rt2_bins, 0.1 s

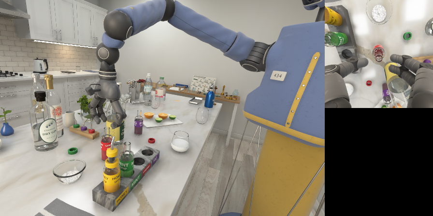R 864 -251 156, 1 -2 -100, 46 -89 3, 52, tips 0 -38 162, 15 37 164, -15 37 164. Base. Camera 967 364 423, -46 -84 -29, -88 46 9

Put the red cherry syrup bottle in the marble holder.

0 128 128 119 128 128 128 167 128 128 128 128 128 128 128 128 128 128 128 128
